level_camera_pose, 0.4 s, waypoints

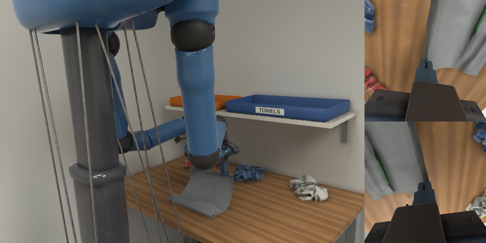R 154 501 1290, 13 98 13, 69 -19 70, 2. L 47 505 1390, 13 98 13, -69 18 -70, 2. Camera 623, -1 20 98, 100 5 0
R538625572513598513569481570002 L512626597513598513431518430002

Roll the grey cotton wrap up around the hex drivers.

R530618563513598514569481570005 L504620589513598513431519430004
